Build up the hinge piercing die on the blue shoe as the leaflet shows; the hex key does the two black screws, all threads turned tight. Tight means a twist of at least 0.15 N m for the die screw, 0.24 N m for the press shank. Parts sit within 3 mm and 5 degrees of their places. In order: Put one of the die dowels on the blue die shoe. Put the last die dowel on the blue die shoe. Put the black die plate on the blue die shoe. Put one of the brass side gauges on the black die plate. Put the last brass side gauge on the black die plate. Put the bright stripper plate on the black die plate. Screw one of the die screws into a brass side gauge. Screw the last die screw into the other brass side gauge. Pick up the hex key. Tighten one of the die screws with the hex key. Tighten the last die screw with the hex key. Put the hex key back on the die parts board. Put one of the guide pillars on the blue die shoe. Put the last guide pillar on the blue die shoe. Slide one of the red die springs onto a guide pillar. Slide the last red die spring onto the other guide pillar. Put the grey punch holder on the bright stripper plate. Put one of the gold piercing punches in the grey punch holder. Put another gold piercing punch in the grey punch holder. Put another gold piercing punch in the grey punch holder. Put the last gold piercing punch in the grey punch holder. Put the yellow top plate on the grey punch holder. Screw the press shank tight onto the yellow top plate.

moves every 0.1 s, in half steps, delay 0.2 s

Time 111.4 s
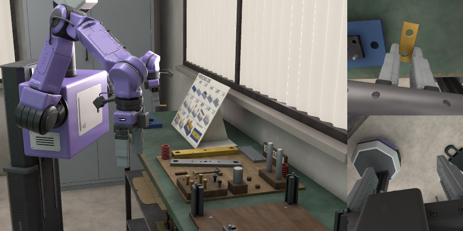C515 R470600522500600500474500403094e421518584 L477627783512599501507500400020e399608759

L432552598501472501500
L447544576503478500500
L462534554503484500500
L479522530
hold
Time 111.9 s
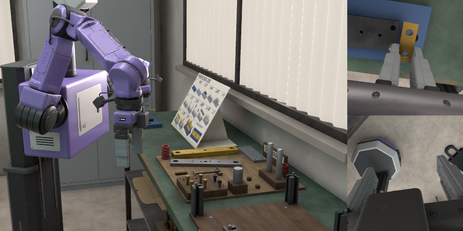C515 R470600522500600500474500403094e421518584 L464637803511599503526500404020e394612755

hold
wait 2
L500502500
L501506499
L501510499
L501512499
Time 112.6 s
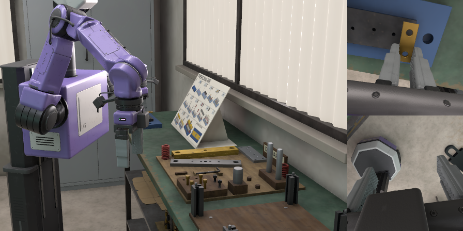C515 R470600522500600500474500403094e421518584 L461640807511599504530501405020e393613754

L500512500
L500514500
L500514500
L500514500
L500512500
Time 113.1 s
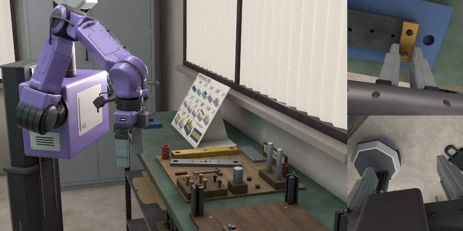C515 R470600522500600500474500403094e421518584 L461643806511599504530501405020e393615754

L500512500
L500512500
L500512500
L499512499
L499514499
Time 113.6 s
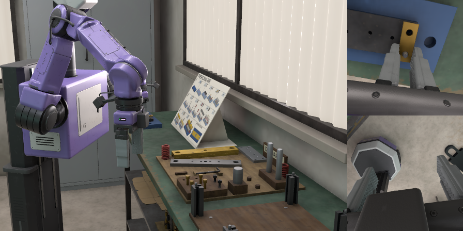C515 R470600522500600500474500403094e421518584 L461646807511599504530501405020e393616753

L500514500
L500514500
L500510500
hold
L500508500497500500500
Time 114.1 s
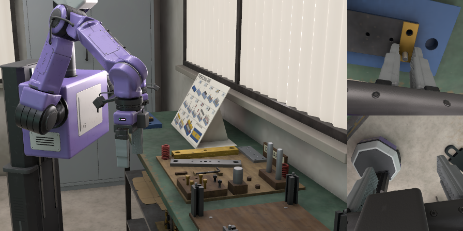C515 R470600522500600500474500403094e421518584 L461648806511599504530501405020e394617752

hold
L500500500500500500500
hold
hold
hold
